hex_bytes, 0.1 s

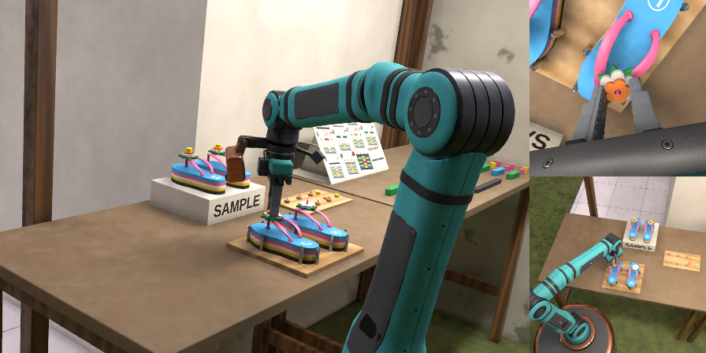R 65 419 1373, -1 100 1, 12 1 -99, 25. Camera 526, 3 25 97, 99 -11 0

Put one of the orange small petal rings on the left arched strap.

7FF800805800800800A45
